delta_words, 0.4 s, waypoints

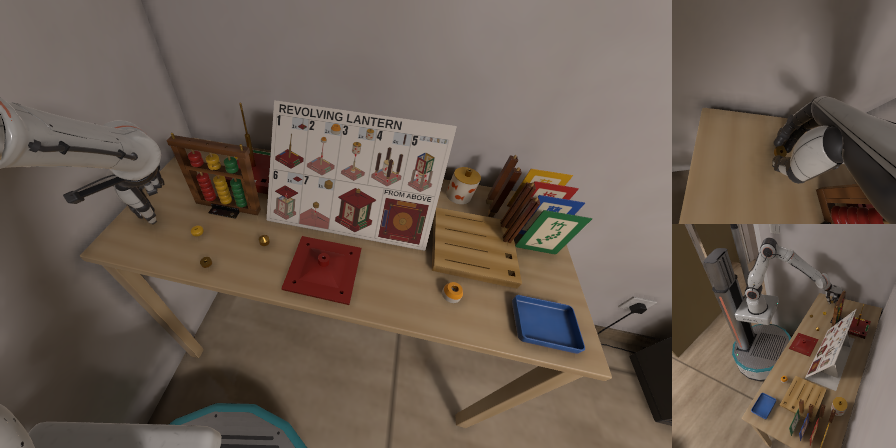R -470 596 541, 0 100 0, -70 0 72, 15, tips 21 49 176, 34 85 178, 9 85 177, -14 61 79, -31 60 72. Camera 622, 2 75 66, 100 -3 0

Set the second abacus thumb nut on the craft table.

R down 5 close 15t501510497i499494498m500496498r500500500l501500500
